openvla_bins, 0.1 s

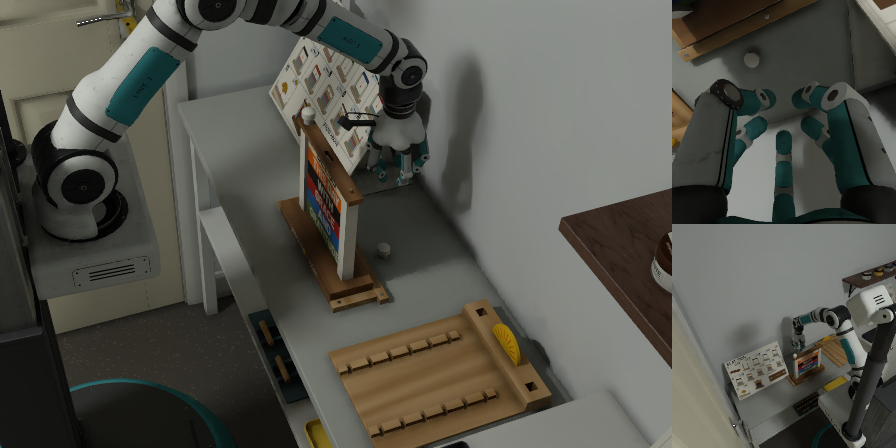R 113 -104 1826, -1 70 71, 80 -42 43, 36, tips 0 -26 146, 25 -8 147, 15 21 147, -16 21 147, -25 -8 147. Base. Camera 1360, 4 -73 -69

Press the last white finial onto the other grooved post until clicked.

126 146 133 126 133 135 59 128 128 128 128 128 128 128 128 128 128 128 128 128 128 128 128 128 128
